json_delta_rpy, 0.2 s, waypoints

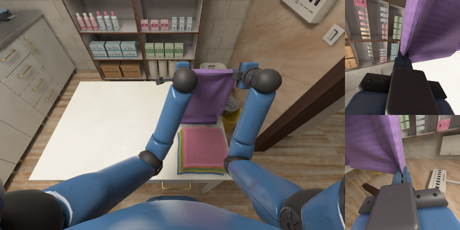R 623 -284 1204, 85 -1 -53, 53 0 85, 8. L 625 -40 1205, 85 0 -53, -53 0 -85, 6. Base. Head 0 55. Camera 103 0 1621, 57 0 -82, 0 -100 0

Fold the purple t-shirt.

{"right": {"position": {"x": -0.6, "y": 14.9, "z": 0.6}, "rotation": {"roll": 0.2, "pitch": -0.1, "yaw": 0.0}, "grip": 0.04}, "left": {"position": {"x": -0.6, "y": 14.9, "z": 0.6}, "rotation": {"roll": 0.1, "pitch": 0.0, "yaw": 0.0}, "grip": 0.05}, "base": {"forward": 0.3, "left": -13.4, "turn_left": 0.1}}
